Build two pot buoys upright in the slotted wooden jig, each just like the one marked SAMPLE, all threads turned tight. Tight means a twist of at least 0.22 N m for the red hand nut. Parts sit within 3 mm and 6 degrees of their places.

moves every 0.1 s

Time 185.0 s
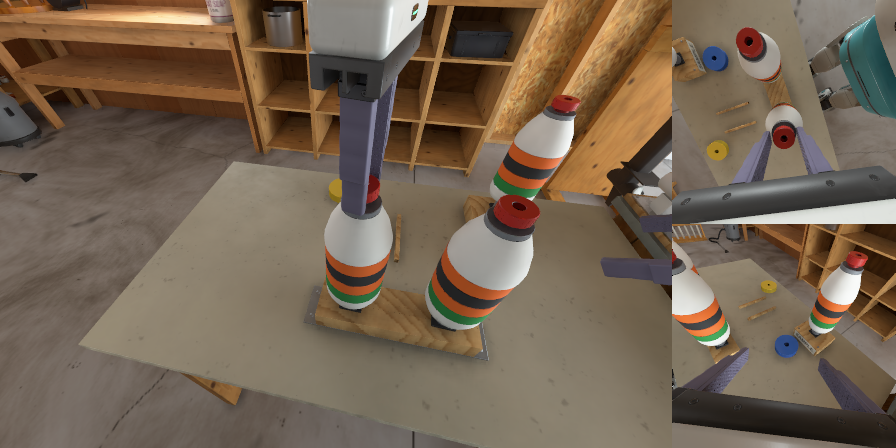C546 R603573309460571558582500557128e633551199 L507548306500600500472500404047e436486282 E500546

L500500500500447500500
L500500500500447500500e505485486
L500500500500447500500
L500500499500448500500
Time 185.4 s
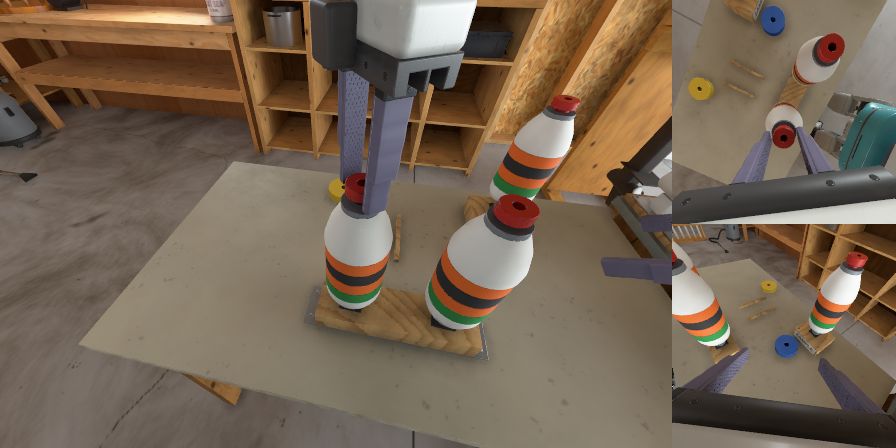C546 R603573309460571558582500557128e633551199 L507548306500600500549500413047e438480277 E500546

L500500500500448500500e507486485
L500500500500447500500
L500499500500447500500
L500500500501447500500
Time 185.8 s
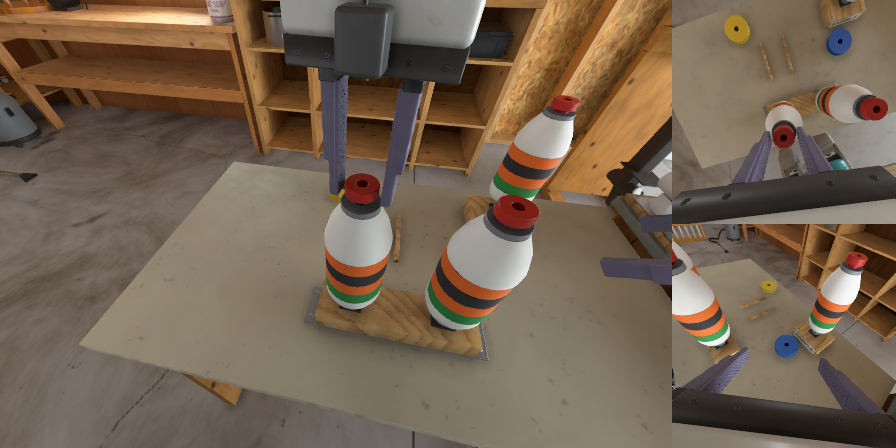C546 R603573309460571558582500557128e633551199 L507548306500600500597500475047e441475270 E500546

L500500500501447500500e512488481
L500500500500447500500e508492488
L500499501500447499500e502498498
L500500501500447500500e499500500
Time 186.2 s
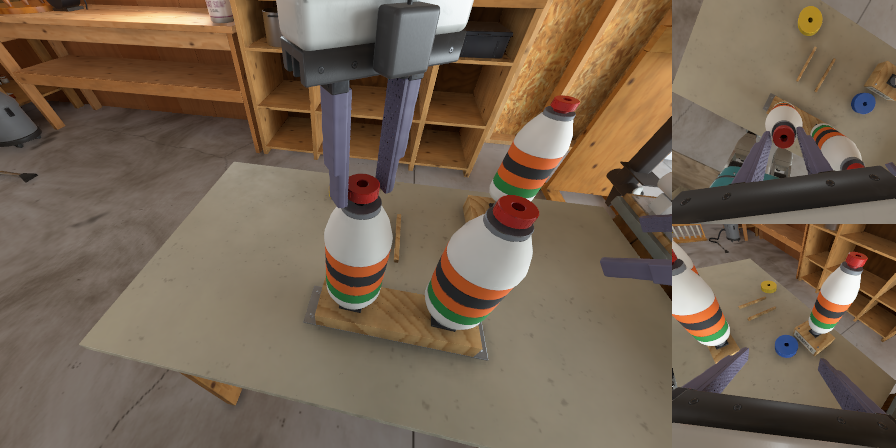C546 R603573309460571558582500557128e633551199 L507548306500600500585500552047e444471265 E500546

L500500500500448500500e501500499
L500500499500448500500e501500499
L500500500500447500500e500500499
L500500500500447500477
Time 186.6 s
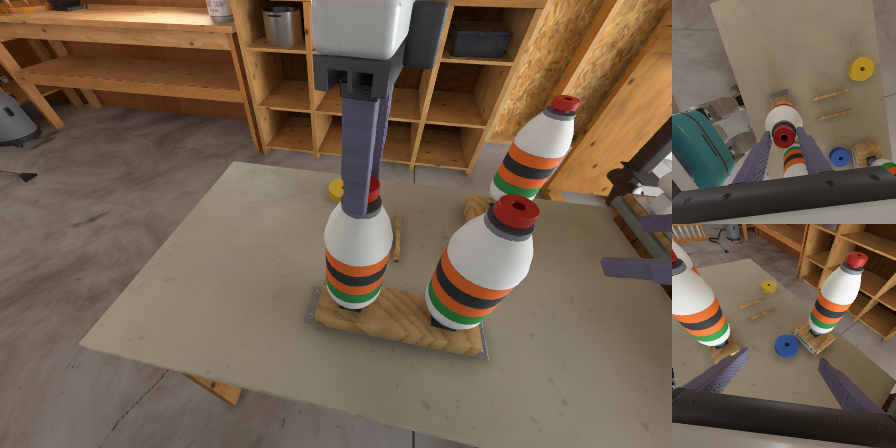C546 R603573309460571558582500557128e633551199 L507548306500600500523500597047e445471265 E500546

L500500500500447500500
L500500499500450500500
L500500500500469500500
hold
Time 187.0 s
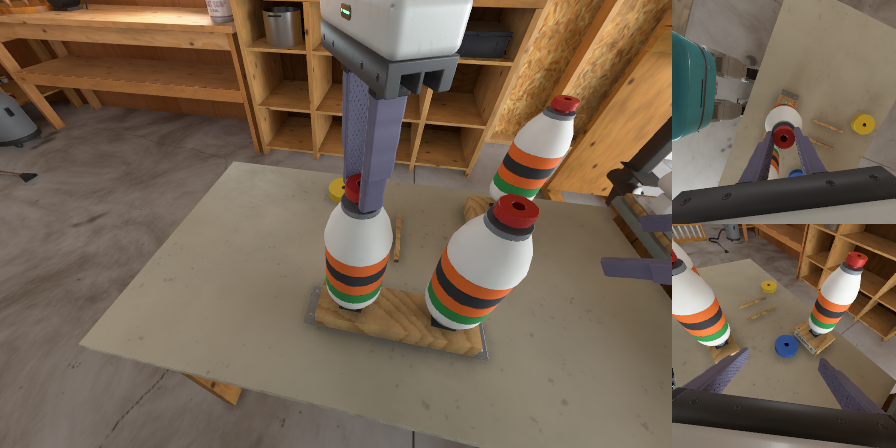C546 R603573309460571558582500557128e633551199 L507548306500600500466500594037e449468259 E500546

hold
L500500500500500499500
hold
L500500500500500500500
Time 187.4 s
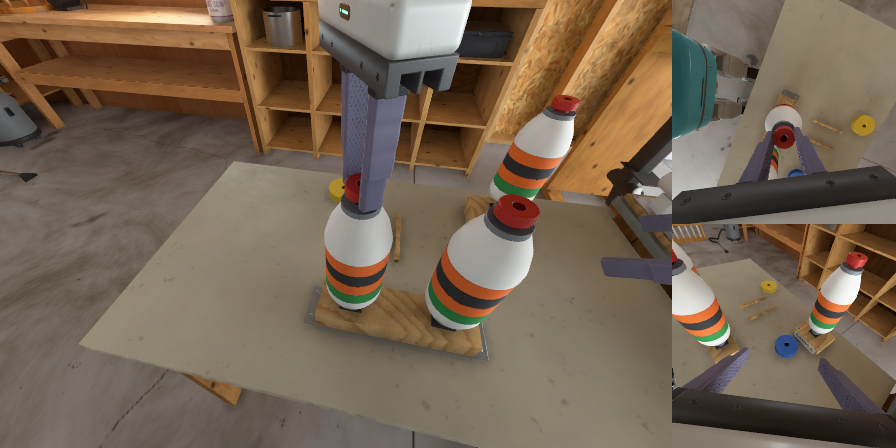C546 R603573309460571558582500557128e633551199 L507548306500600500466500594037e449468259 E500546

hold
hold
L500500500500523500500
L500500500500545500500
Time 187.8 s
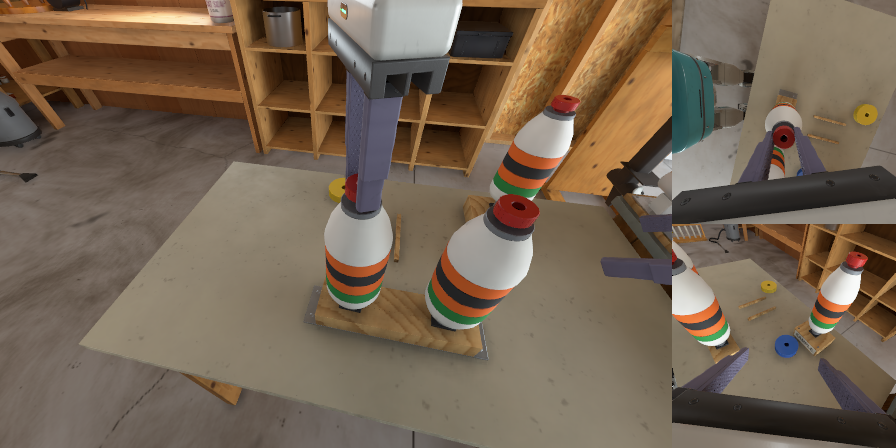C546 R603573309460571558582500557128e633551199 L507548306500600500488500599037e448469261 E500546

L500500500500553500500
L500500500500554500500
L500500500500554500500
L500500500500554500500
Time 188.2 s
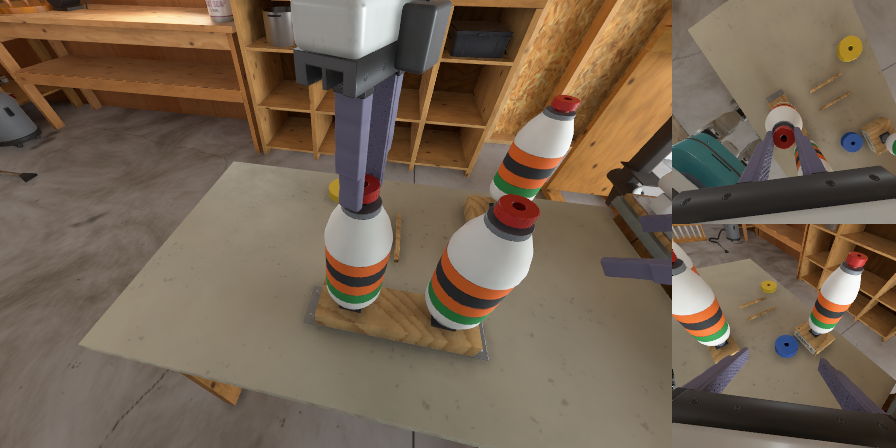C546 R603573309460571558582500557128e633551199 L507548306500600500556500583037e442474269 E500546

L500500500500554500500
L500500500500554500500e493512514
L500500500500554500500
L500500500500554501500
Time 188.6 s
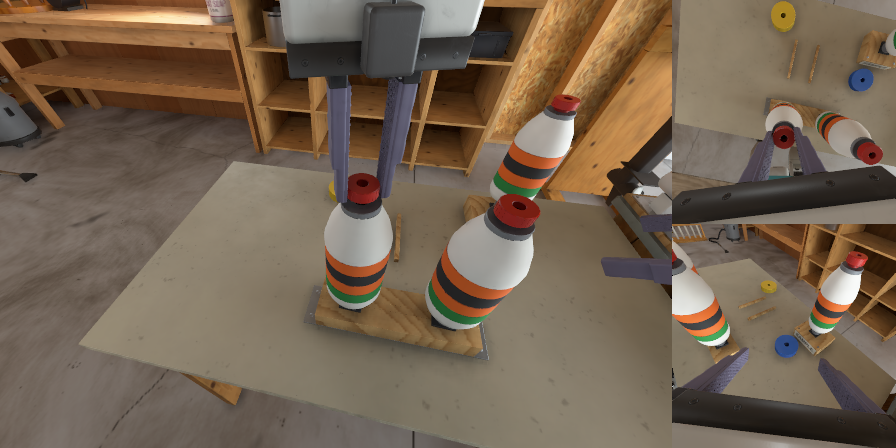C546 R603573309460571558582500557128e633551199 L507548306500600500600500506037e438479276 E500546

L500500500500554500500
L500500500500553500500
L500500499500554500500e497512511
L500500500500554500500
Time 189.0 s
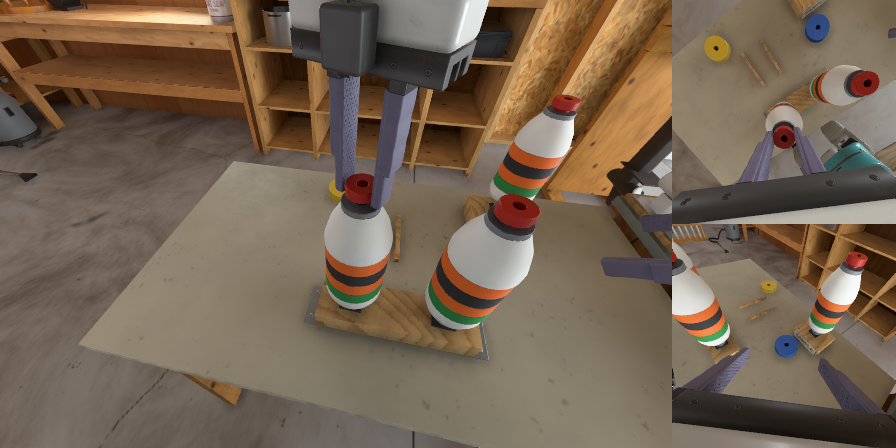C546 R603573309460571558582500557128e633551199 L507548306500600500573500431037e436486282 E500546

L500500500500554500500
L500500500500554500500
L500500500501554500500
L500500500501554500500e500511508
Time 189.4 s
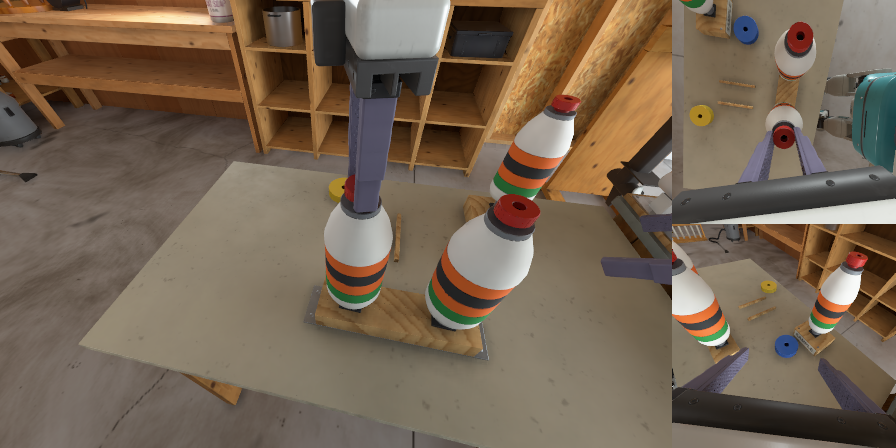C546 R603573309460571558582500557128e633551199 L507548306500600500500500400037e435492287 E500546

L500500500500554500500
L500500500501554500500
L500500500501554500500
L500500500500554500500
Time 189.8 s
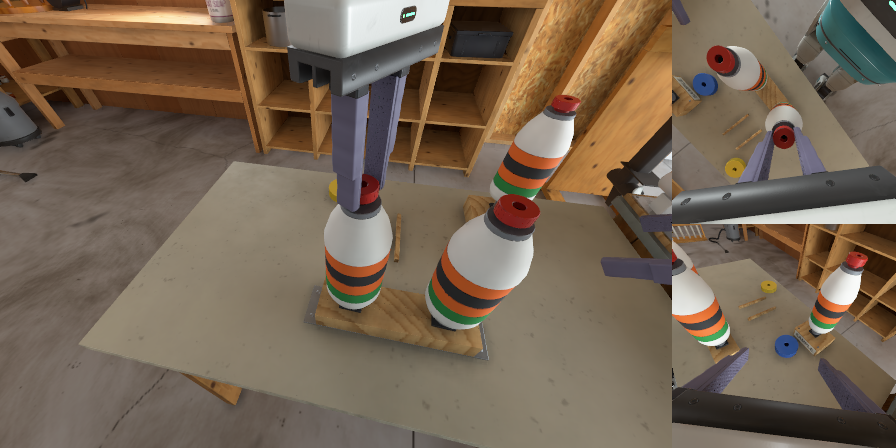C546 R603573309460571558582500557128e633551199 L507548306500600500427500431037e435498291 E500546

L501500500500554500500e501503502
L500500500501554500500e500498499
L500500500501554500500e501501501
L500500501500554500500e499500500
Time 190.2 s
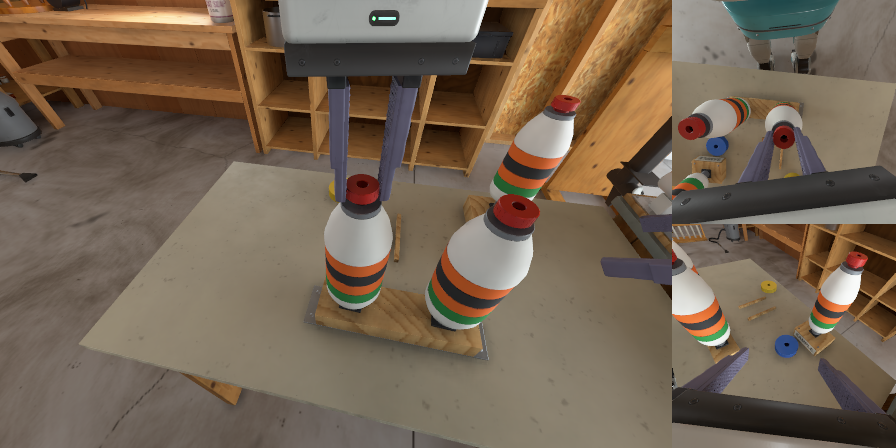C546 R603573309460571558582500557128e633551199 L507549306500600500400500506037e436500292 E500546

L500500500500554500500e499499499
L500500500500554500500e499498499
L500500500500554500500
L500500500500550500500
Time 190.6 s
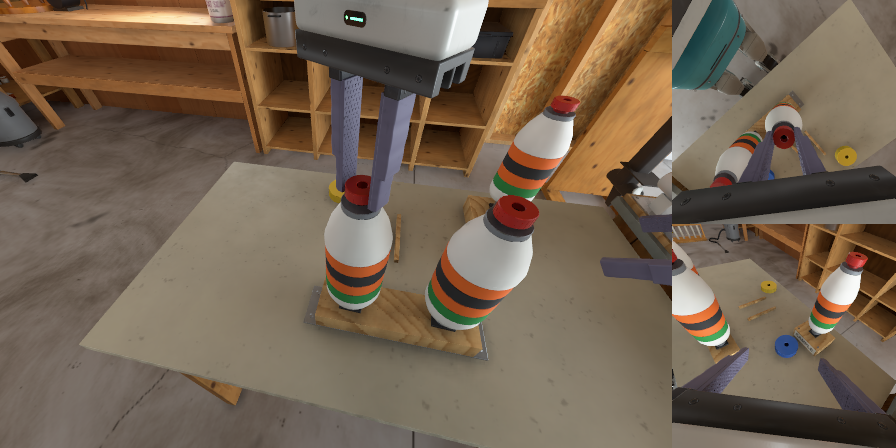C546 R603573309460571558582500557128e633551199 L507549306500600500435500576037e436500292 E500546

L500500500500532500500e500505502
hold
hold
hold
L500500500500499500511
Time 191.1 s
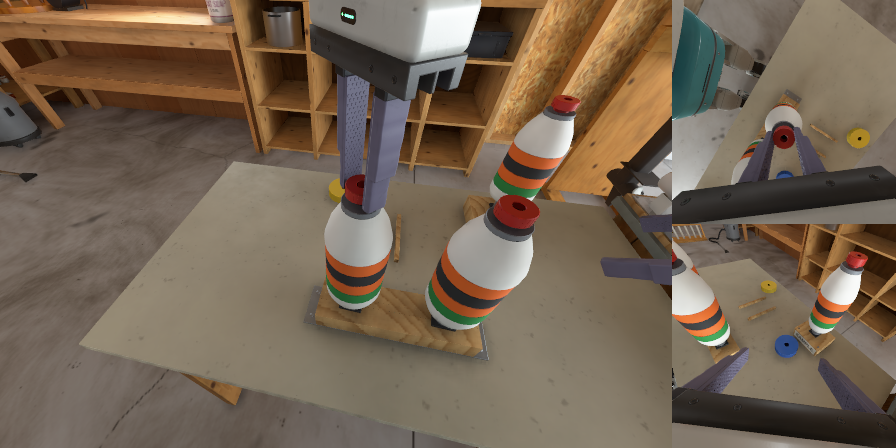C546 R603573309460571558582500557128e633551199 L507549306500600500450500587037e436501292 E500546

L500500500500497500500
L500500500500494500500
L500500500500488500500
L500500500500472500500
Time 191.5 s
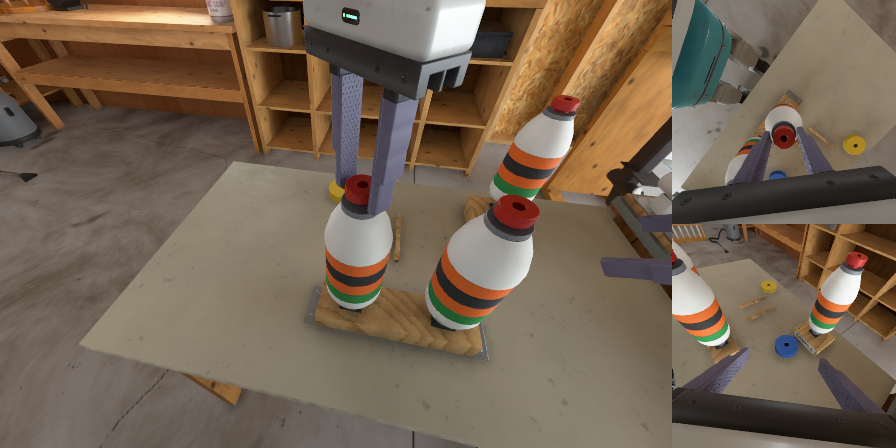C546 R603573309460571558582500557128e633551199 L507549306500600500437500578048e436501292 E500546

L500500500500456500500
L500500500500448499500e498487493
L500500500500447499500
L500500500500447500500
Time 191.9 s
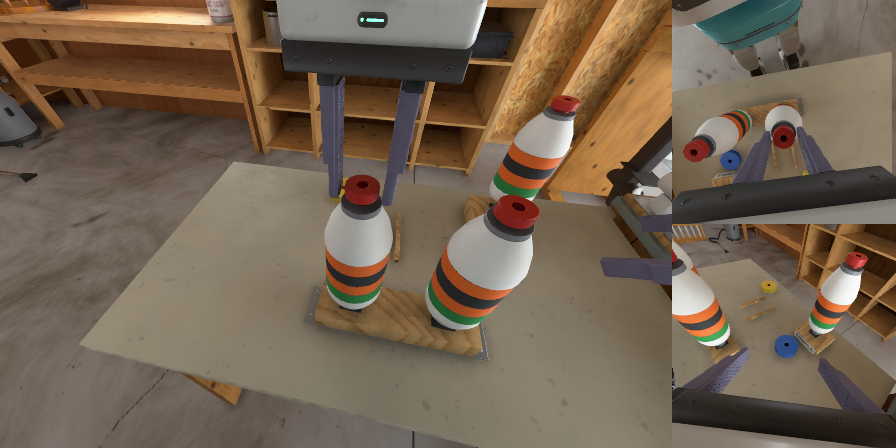C546 R603573309460571558582500557128e633551199 L507549306500600500401500512048e435496289 E500546

L500500500500447500500
L501500500500447500500e500486490
L500500499500447499500
L500499500500447499500
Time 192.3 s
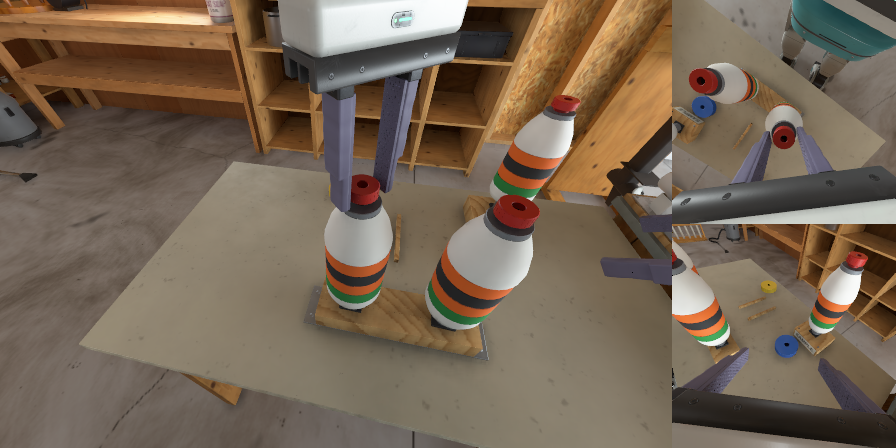C546 R603573309460571558582500557128e633551199 L507549306500600500422500437048e435490286 E500546

L500500500500447500500e502486489
L500500500500447500500
L500499500500447500500
L500500500500447499500e504485487
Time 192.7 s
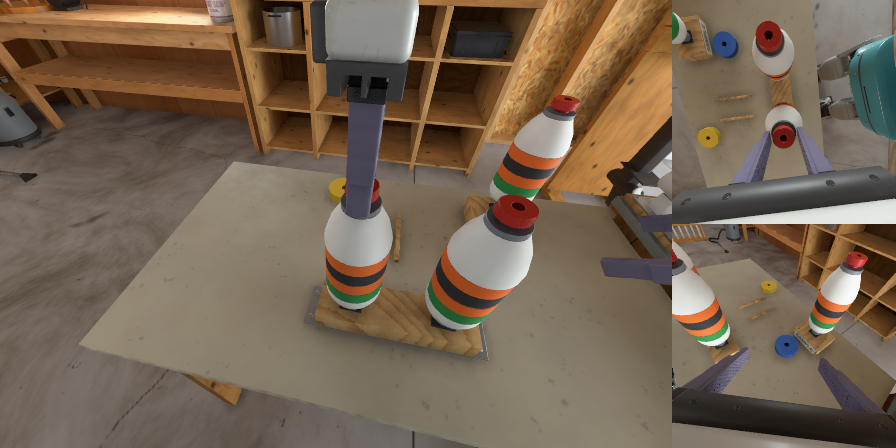C546 R603573309460571558582500557128e633551199 L507549306500600500491500400048e436485281 E500546

L500500500500447499500
L500500500500447500500
L500500500500447500500e508486485
L500500500500447500500
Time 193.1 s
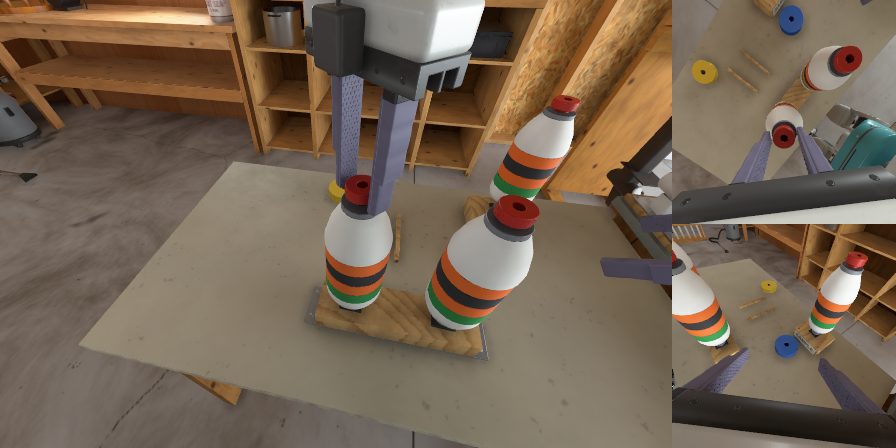C546 R603573309460571558582500557128e633551199 L507549306500600500566500425048e439478275 E500546

L500499500500447500500
L500500500500447500500e510487483
L500500500500447500500
L501500500500447500500
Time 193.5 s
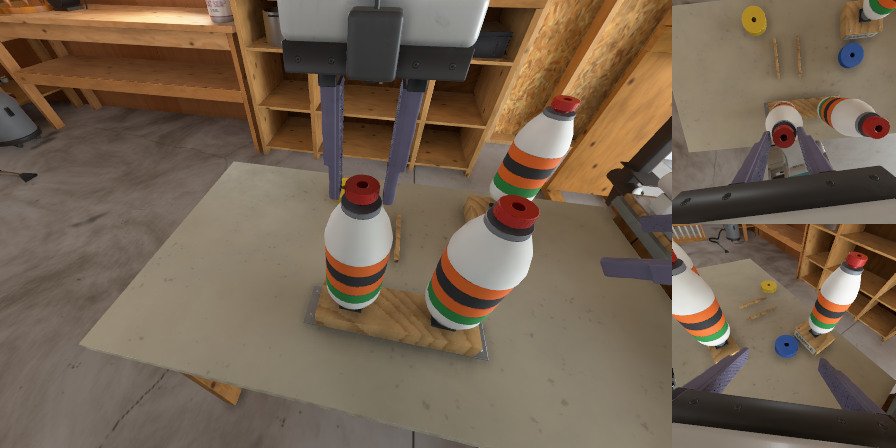C546 R603573309460571558582500557128e633551199 L507549306500600500599500485048e443473268 E500546

L500500501501447500500e505495492
L500500500500447500500e500499498
L499500500500447500500e499500500
L500500500500447500500e500500499
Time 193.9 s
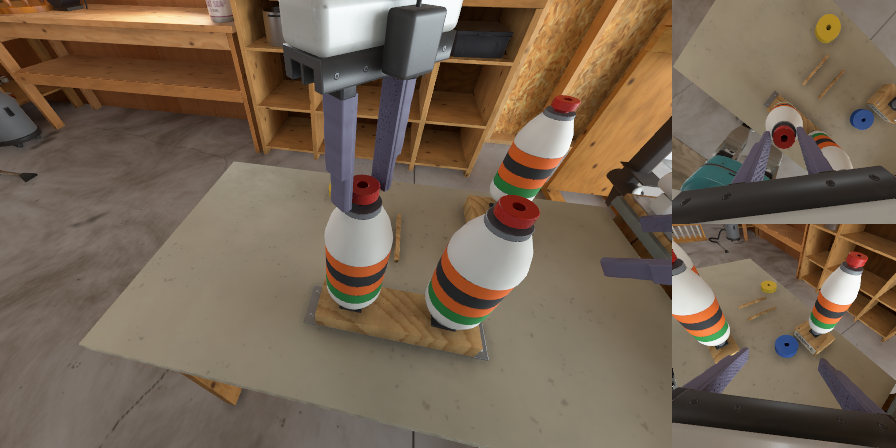C546 R603573309460571558582500557128e633551199 L507549306500600500573500568048e444471266 E500546

L500500500500447500500e499501500
L500500500500447500500e502499497
L500500500500447500477
L500500500500447500500
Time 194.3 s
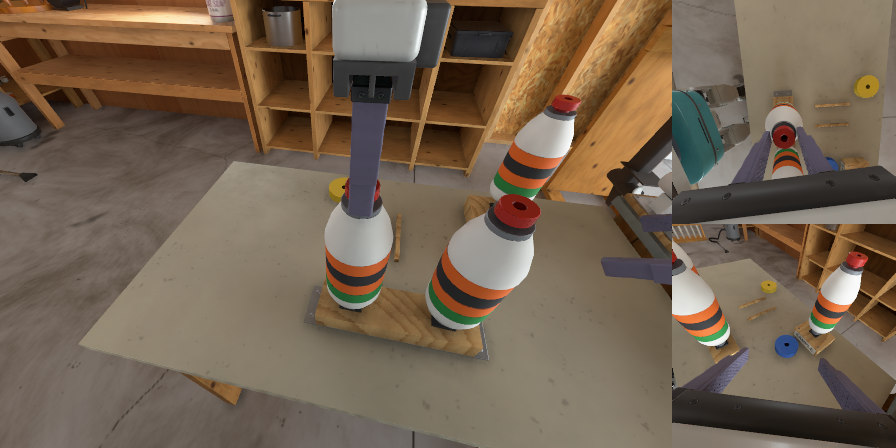C546 R603573309460571558582500557128e633551199 L507549306500600500502500600048e446470263 E500546

L500500500500451500500
L500500500500469500500
L500500500500489500500
hold
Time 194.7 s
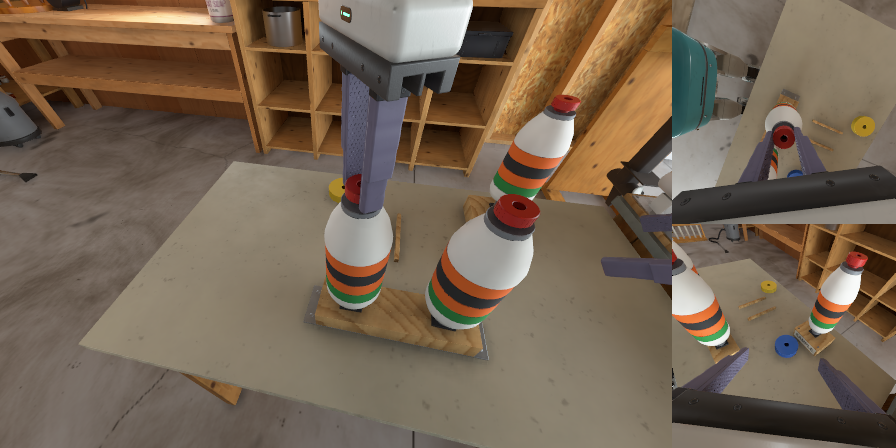C546 R603573309460571558582500557128e633551199 L507549306500600500465500594037e450468259 E500546

hold
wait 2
L500500500500523500500
L500500500500545500500
L500500500500553500500
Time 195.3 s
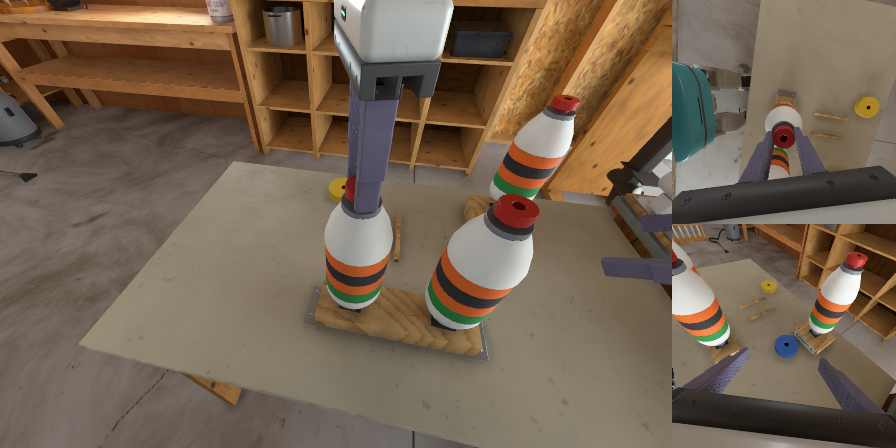C546 R603573309460571558582500557128e633551199 L507549306500600500497500600037e447470262 E500546

L500500500500554500500
L500500500500554500500
L500500500500554500500e489511516
L500500500500554500500
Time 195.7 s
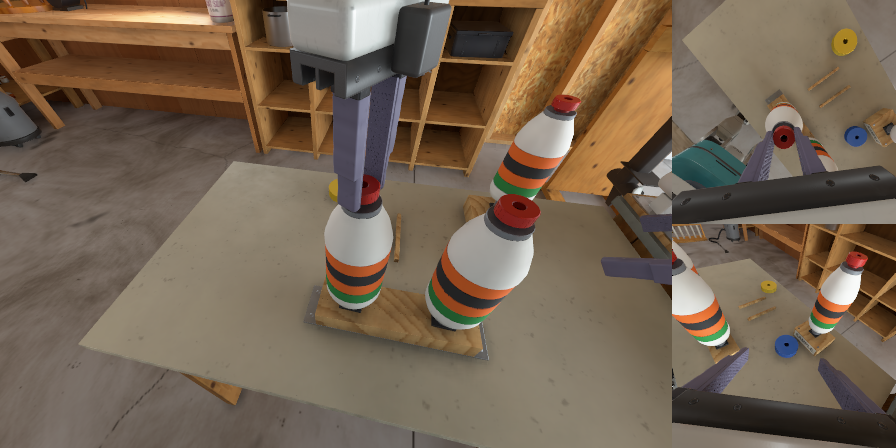C546 R603573309460571558582500557128e633551199 L507549306500600500571500570037e441475270 E500546

L500500500500554500500
L500500500500554500500
L500500500500554500500
L500500500500554500500e495512513
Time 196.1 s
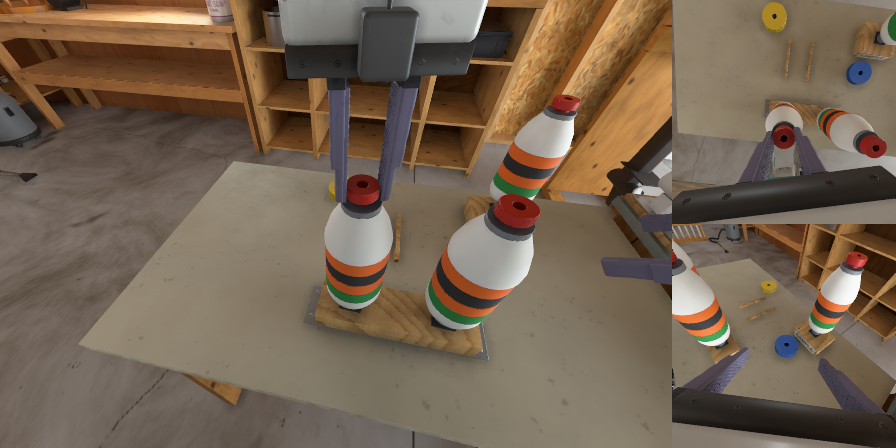C546 R603573309460571558582500557128e633551199 L507549306500600501600500496037e437481277 E500546

L500500500500554500500
L500500499500554501500
L500500500500554501500
L499500500500554500500
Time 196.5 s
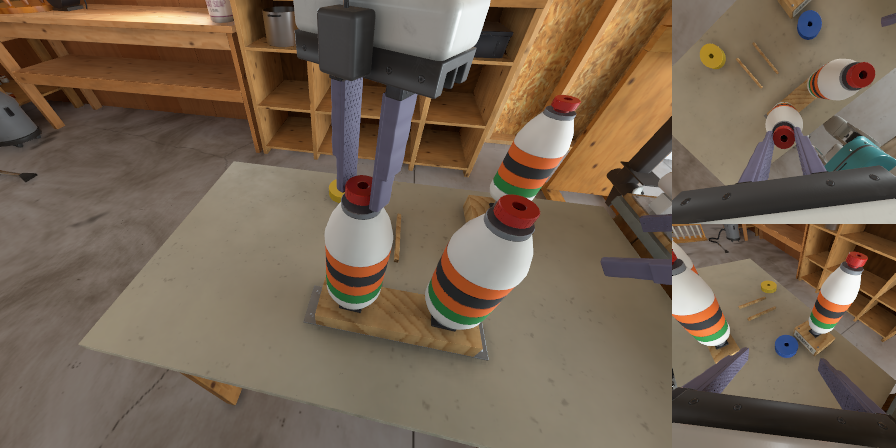C546 R603573309460571558582500557128e633551199 L507549306500600500566500425037e436487283 E500546

L499500500500554500500e498512510
L500500500500554501500
L501500500500554501500
L500500500500554500500
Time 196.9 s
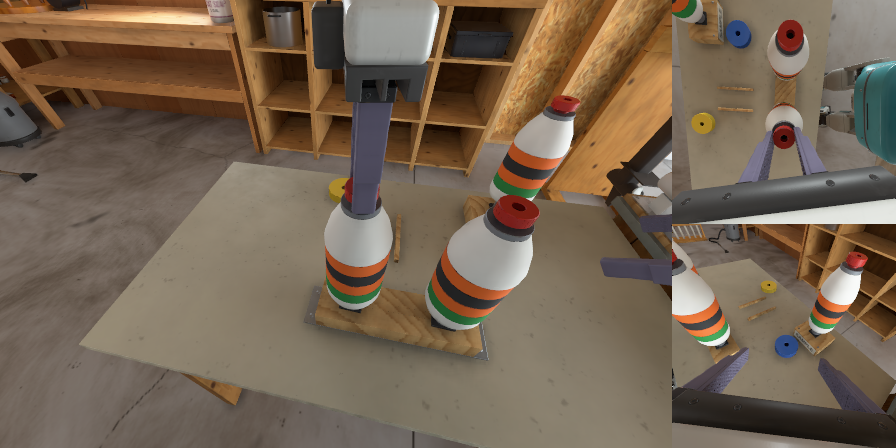C546 R603573309460571558582500557128e633551199 L507549306500600500501500400037e435493288 E500546

L500500500500554500500
L500500500501554500500e501510506
L500500500501554500500
L500500500500554500500e501508505
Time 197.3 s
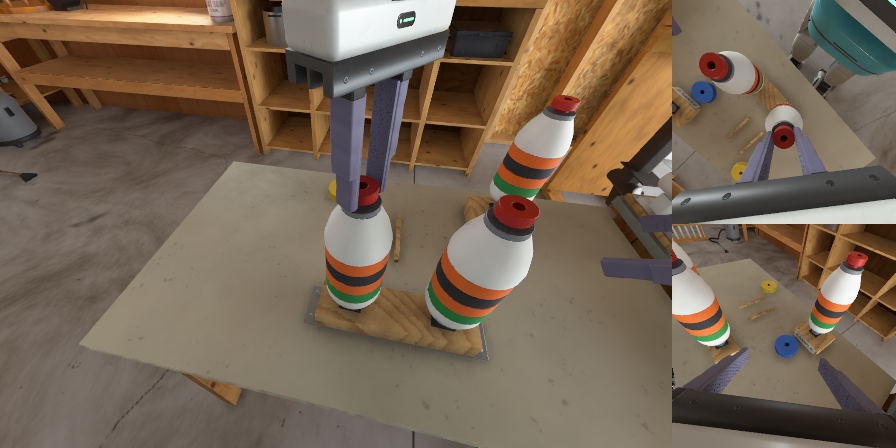C546 R603573309460571558582500557128e633551199 L507549306500600500421500439037e435499291 E500546

L500500500500554500500e500501501
L500500500500554500500
L500500500500555500500e500500499
L500500500500555500500
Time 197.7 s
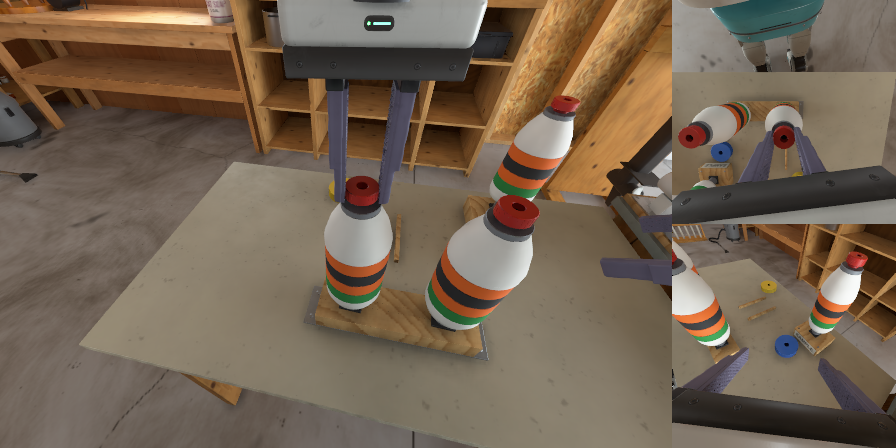C546 R603573309460571558582500557128e633551199 L507549306500600500401500516037e436500292 E500546

L500500500500554500500e501506503
L500500500500554500500
L500500500500550500500
L500500500500531500500
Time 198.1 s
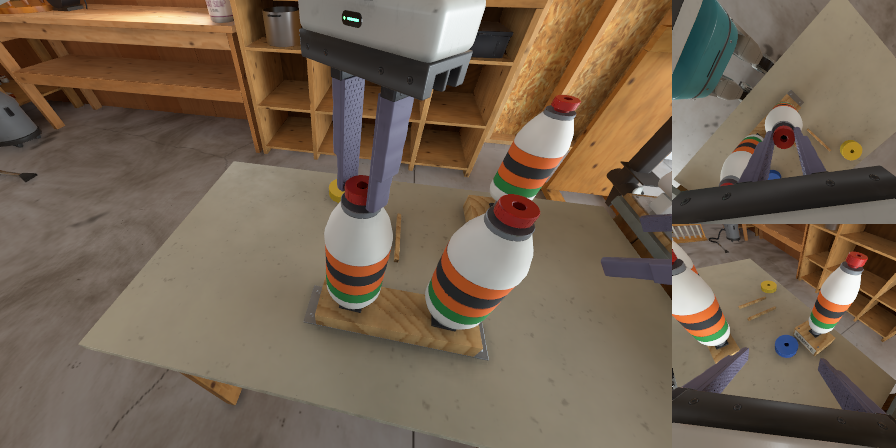C546 R603573309460571558582500557128e633551199 L507549306500600500442500581037e436503294 E500546

L500500500500511500500
hold
hold
L500500500500499500510
L500500500500497500500
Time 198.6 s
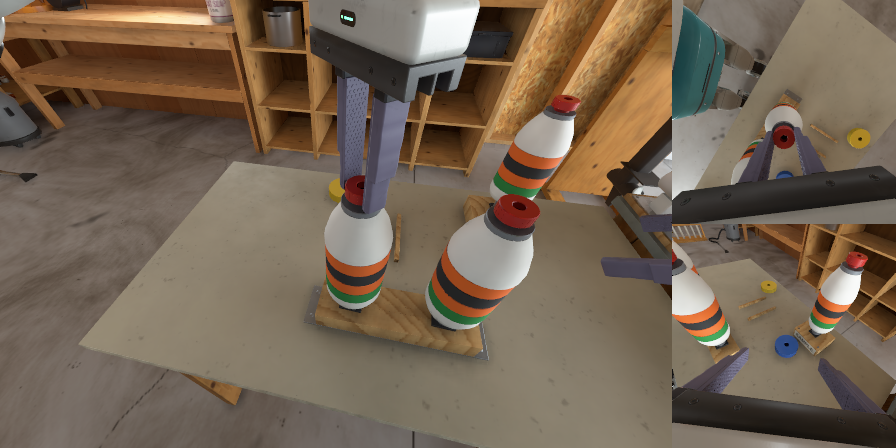C546 R603573309460571558582500557128e633551199 L507549306500600500450500587037e436504294 E500546

L500500500500494500500
L500500500500488500500
L500500500500472500500e497485493
L500500500500456500500e496477488
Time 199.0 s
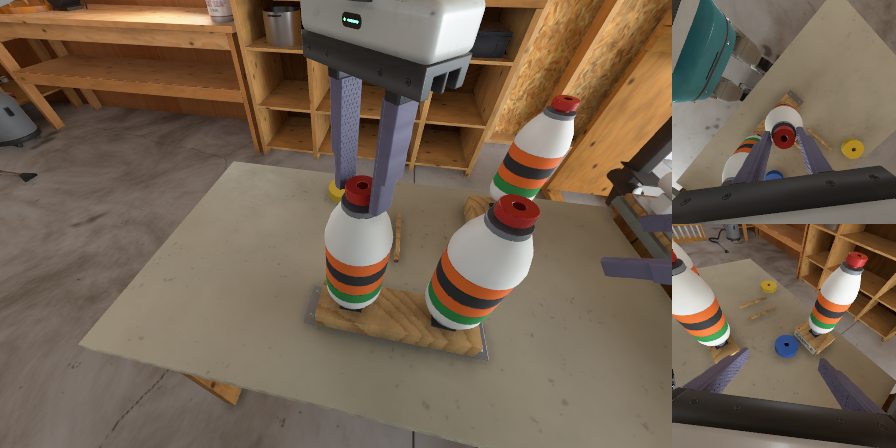C546 R603573309460571558582500557128e633551199 L507549306500600500431500573047e436501292 E500546

L500499500500449500500
L500500500500448500500
L500500500500448500500e499486491
L500500500500447499500
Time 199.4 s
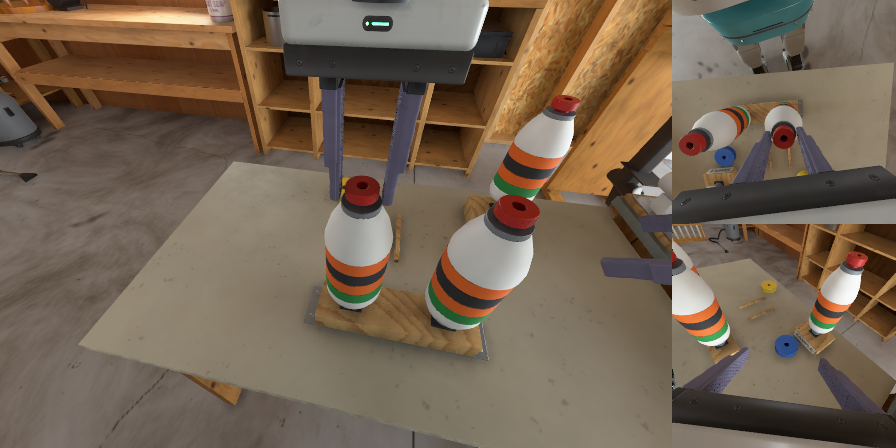C546 R603573309460571558582500557128e633551199 L507549306499600500400499504047e435494288 E500546

L500499500500447499500
L500500500500448500500
L500500500500448500500e502485489
L501500500500447500500
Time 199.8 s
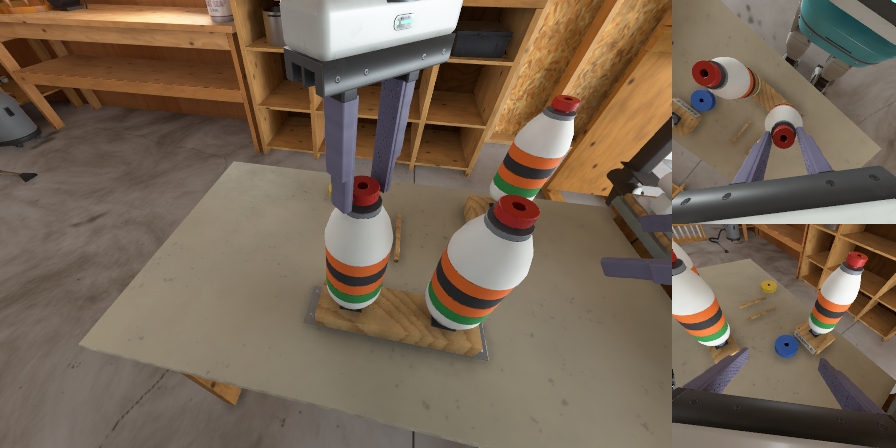C546 R603573309460571558582500557128e633551199 L507549306500600500427500431047e435488284 E500546

L500500500500447500500
L500500500500448499500
L500500500500448499500
L500500500500447500500
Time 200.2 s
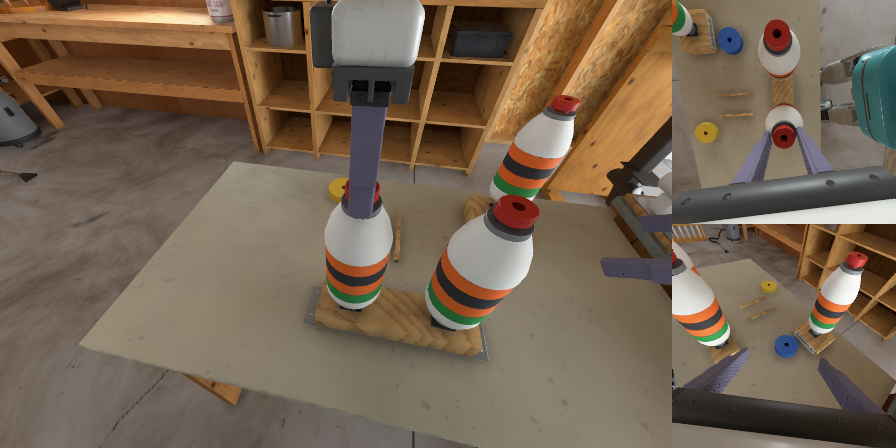C546 R603573309460571558582500557128e633551199 L507549306500600500498500400047e436483280 E500546

L500500500500447500500
L500499500500448500500
L500499500500448500500e507486484
L500500500500448500500
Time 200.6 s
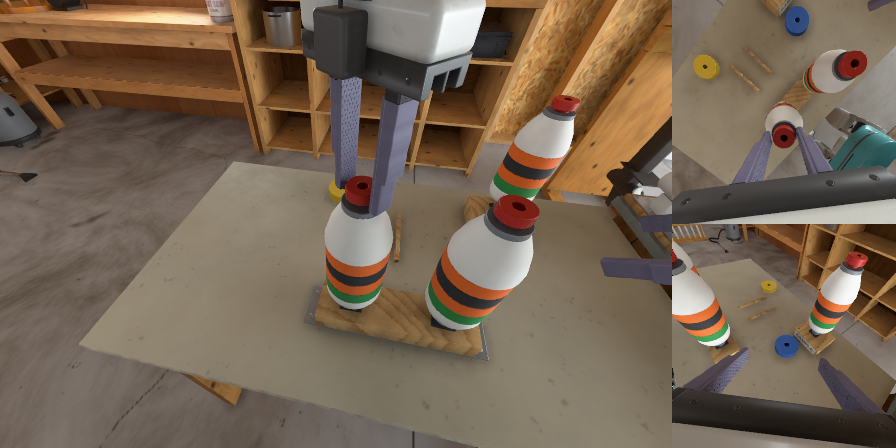C546 R603573309460571558582500557128e633551199 L507549306500600500570500429047e439478274 E500546

L500500500500448500500
L500500500500447500478e510487482
L500500500500447500500
L500500499500452500500
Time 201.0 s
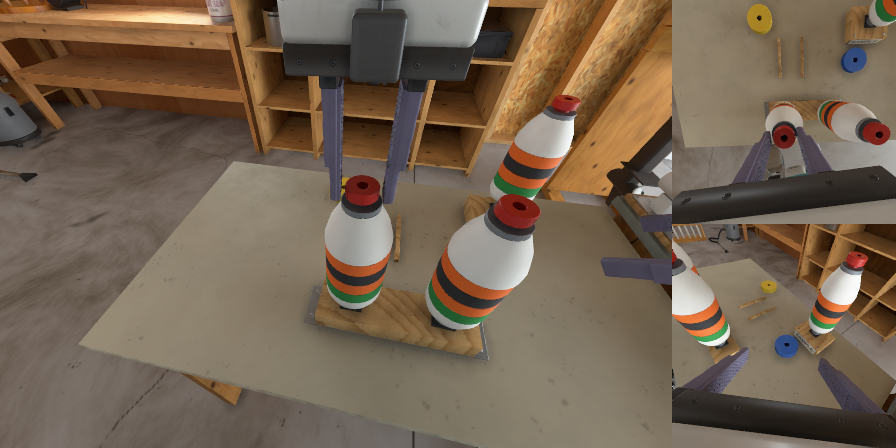C546 R603573309460571558582500557128e633551199 L507549306500600500600500501041e444472267 E500546

L500500500500470500500
L500500500500489500500e500499499
hold
hold
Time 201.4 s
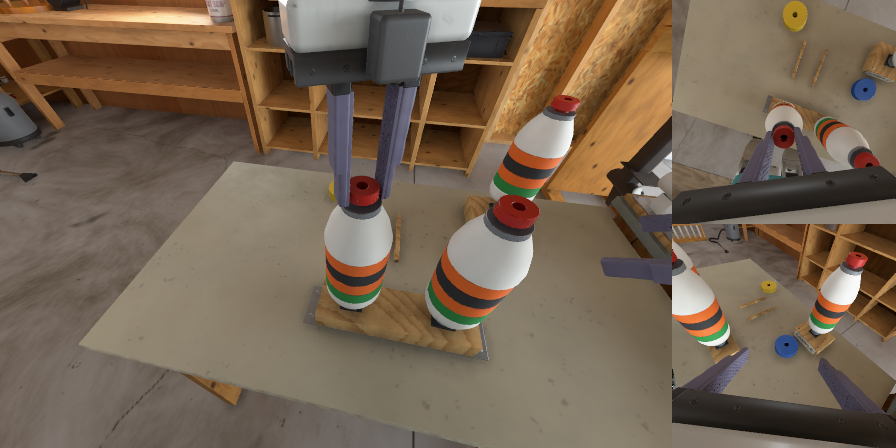C546 R603573309460571558582500557128e633551199 L507549306500600500596500528037e445471265 E500546

hold
hold
L500500500500523500500
L500500500500546500500
L500500501500554500500
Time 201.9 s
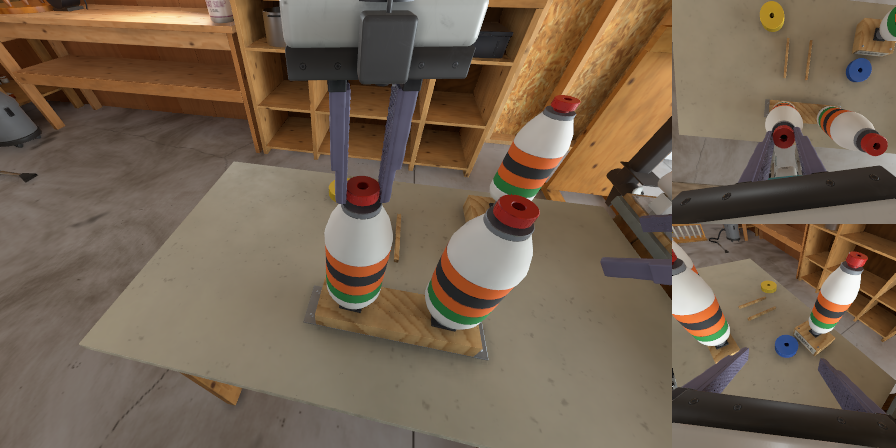C546 R603573309460571558582500557128e633551199 L507549306500600500600500494037e442474269 E500546

L500500500500554500500
L500500500500554500500e491512514
L499500500500554500500
L500500500500554500500
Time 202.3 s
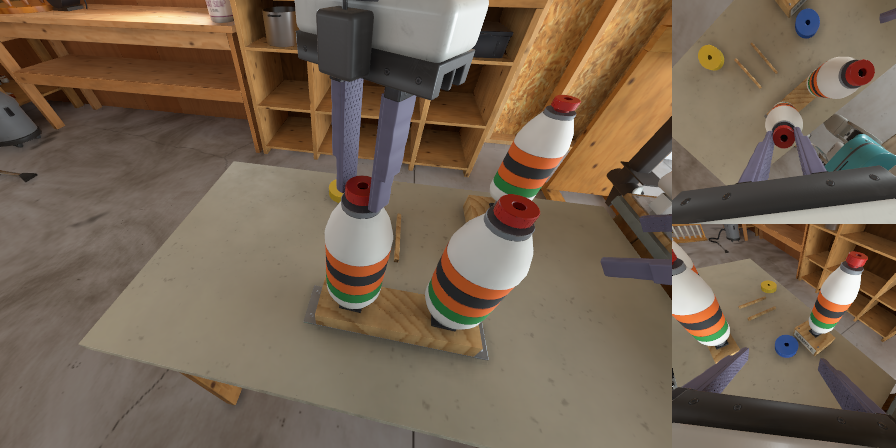C546 R603573309460571558582500557128e633551199 L507549306500600500564500423037e438479276 E500546

L500500500500554500500
L500500500500554500500e496513512
L500500500500554500500
L500500500500554500500
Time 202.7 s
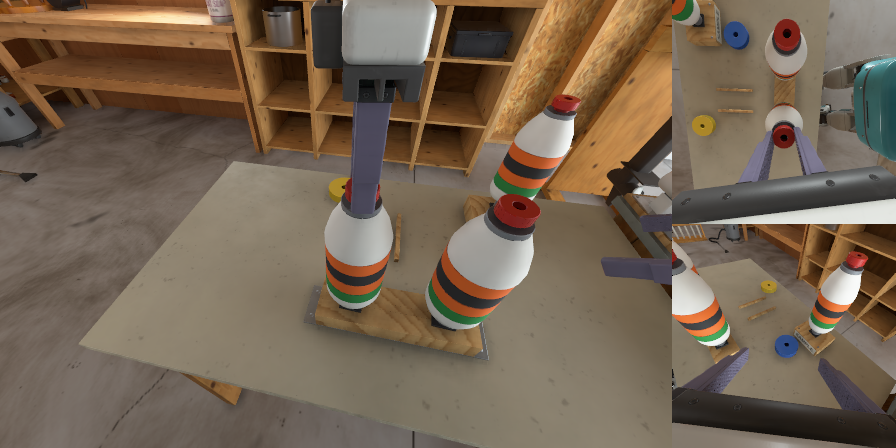C546 R603573309460571558582500557128e633551199 L507549306500600500488500401037e436485282 E500546

L500500500500554500500e498513511
L500500500500554500500
L500500500500555500500
L500500500500555500500
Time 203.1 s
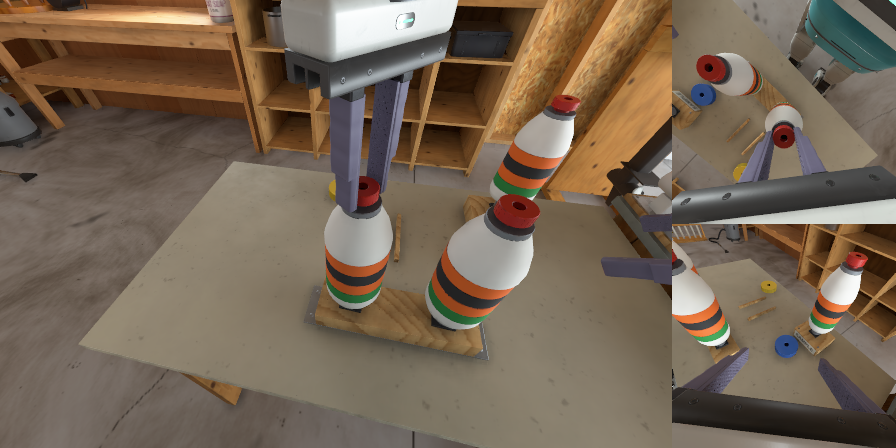C546 R603573309460571558582500557128e633551199 L507549306500600500419500442037e435492287 E500546

L500500500500552500500e500511508
L500500500500543500500
L500500499500534500500
L500500499500530500500
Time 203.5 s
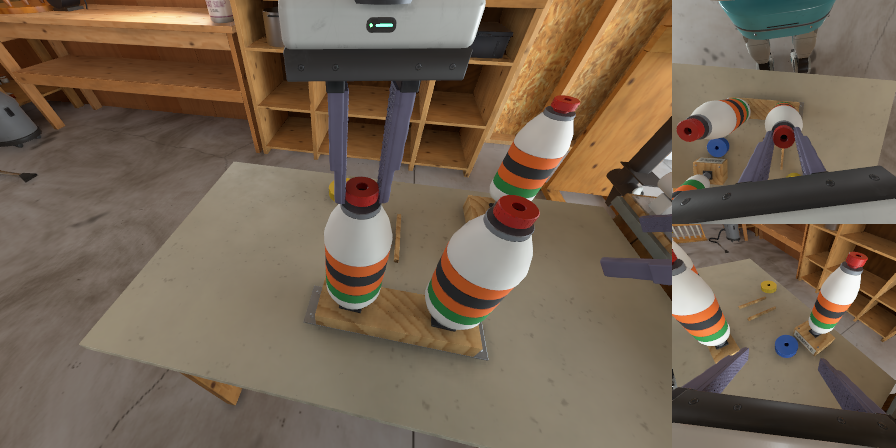C546 R603573309460571558582500557128e633551199 L507549306500600500400500503037e435497290 E500546

L500500500500529500500
L500500500500529500500
L500500500500527500500e501504502
L500500499500517500500
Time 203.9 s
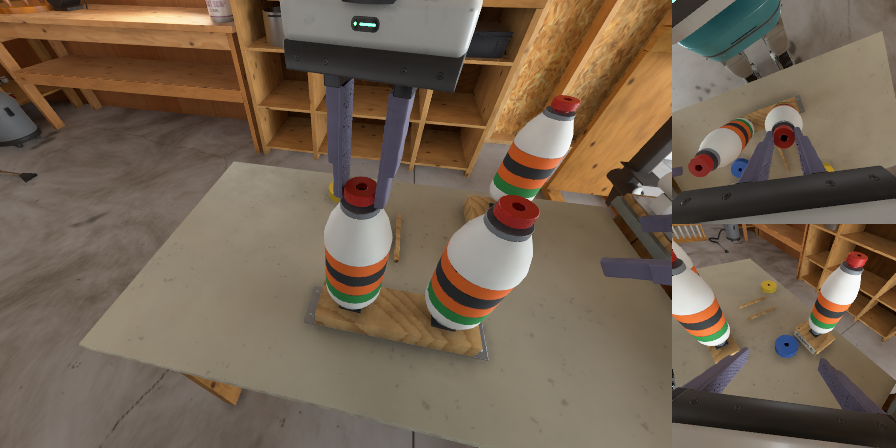C546 R603573309460571558582500557128e633551199 L507549306500600500410500544037e435500292 E500546

L500500499500507500500
hold
hold
L500500500500512500500
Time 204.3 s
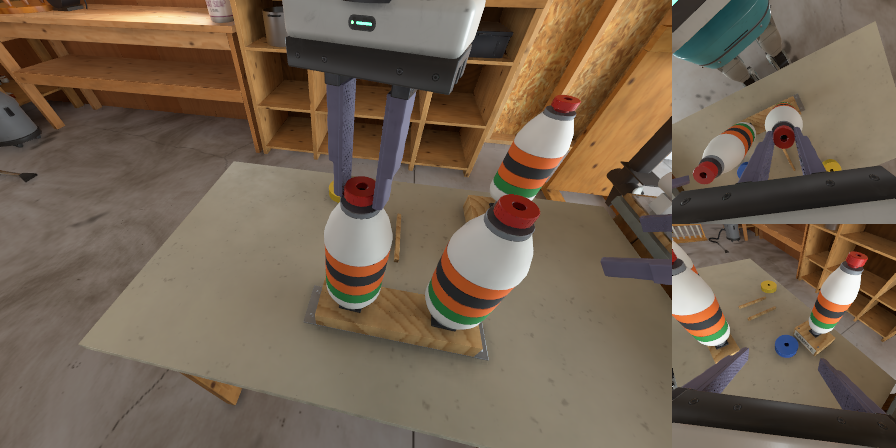C546 R603573309460571558582500557128e633551199 L507549306500600500412500548037e435499292 E500546

L500500500500523500500
L500500500500527500500
L501500500500526500500
L501500500500518500500
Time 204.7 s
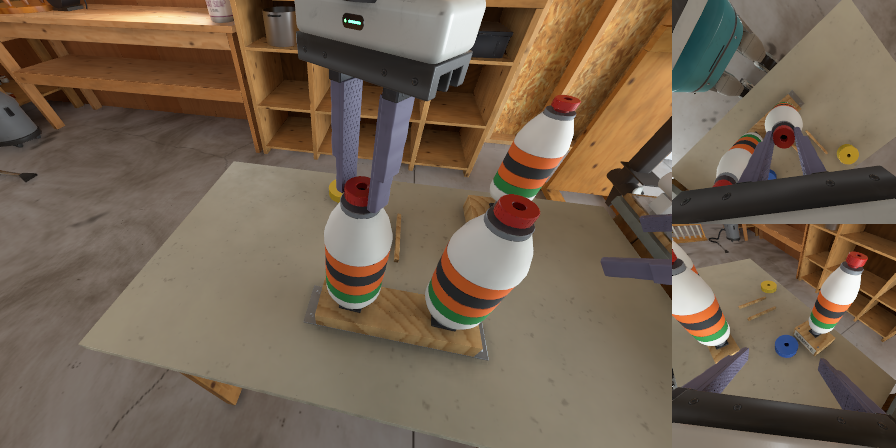C546 R603573309460571558582500557128e633551199 L507549306500600500433500575037e436502293 E500546

hold
hold
L500500500500501500521
hold
